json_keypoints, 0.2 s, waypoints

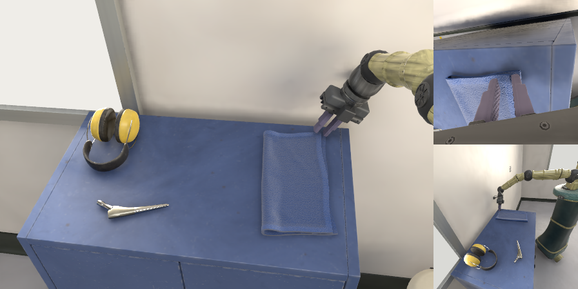R 678 -325 30, 32 33 -89, -56 -69 -46, 18. Camera 110 374 811, 61 -39 -69, -58 -81 -5
{"arm": {"points": [639.2, -364.8, 136.0, 689.0, -312.2, 38.4, 667.3, -338.5, 20.7]}}

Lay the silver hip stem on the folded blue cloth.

{"arm": {"points": [634.3, -364.5, 158.8, 684.5, -312.7, 61.0, 661.6, -338.1, 43.4]}}
